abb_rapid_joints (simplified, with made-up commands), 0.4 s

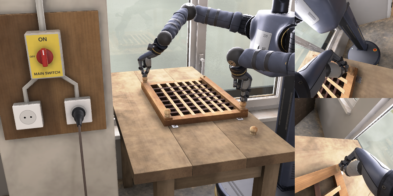R joints 104 33 -116 91 64 -80 108, 624 -225 80, 2 0 -100, 71 -70 1, 0, tips 15 43 124, 24 49 125, 6 49 124, -10 40 61, -21 40 55. L joints 89 69 -94 129 121 -77 -80, 294 205 81, 3 1 -100, 70 71 2, 0, tips 15 -43 124, 24 -51 125, 6 -50 124, -10 -41 61, -22 -41 55. Torso joints 602. Base. Camera 932 1356 587, -18 -91 -37, -98 20 -2
T_ROB_R: MoveAbsJ [104.2,32.9,-116.2,91.3,64.4,-80.0,108.0], v10, fine, tool0;
T_ROB_R: g_MoveTo 0.0;
T_ROB_R: Set_thumb [14.8,43.0,123.6];
T_ROB_R: Set_index [24.2,48.9,125.3];
T_ROB_R: Set_middle [6.0,48.6,123.6];
T_ROB_R: Set_ring [-9.8,40.0,61.0];
T_ROB_R: Set_little [-21.0,40.2,55.0];
T_ROB_L: MoveAbsJ [88.8,69.0,-94.2,129.0,121.5,-77.4,-79.7], v10, fine, tool0;
T_ROB_L: g_MoveTo 0.0;
T_ROB_L: Set_thumb [15.0,-43.1,124.2];
T_ROB_L: Set_index [23.9,-51.1,125.4];
T_ROB_L: Set_middle [6.0,-49.8,124.1];
T_ROB_L: Set_ring [-9.7,-40.8,60.6];
T_ROB_L: Set_little [-21.5,-40.5,54.6];
Set_torso [602.2];
Set_base [0.0,0.0,0.0];

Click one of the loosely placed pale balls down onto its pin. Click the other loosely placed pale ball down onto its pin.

T_ROB_R: MoveAbsJ [103.3,32.4,-116.5,90.2,64.7,-79.6,107.4], v30, fine, tool0;
T_ROB_R: Set_thumb [15.6,46.5,122.1];
T_ROB_R: Set_index [22.6,46.7,124.2];
T_ROB_R: Set_middle [5.7,49.0,124.0];
T_ROB_R: Set_ring [-9.8,40.6,62.0];
T_ROB_R: Set_little [-20.5,39.7,55.7];
T_ROB_L: MoveAbsJ [87.6,68.3,-95.0,128.0,121.3,-77.1,-80.7], v20, fine, tool0;
T_ROB_L: g_MoveTo 0.4;
T_ROB_L: Set_thumb [15.8,-48.6,122.1];
T_ROB_L: Set_index [23.0,-49.1,124.4];
T_ROB_L: Set_middle [6.0,-50.3,124.0];
T_ROB_L: Set_ring [-9.7,-40.7,61.4];
T_ROB_L: Set_little [-20.6,-39.4,56.6];
Set_torso [599.3];
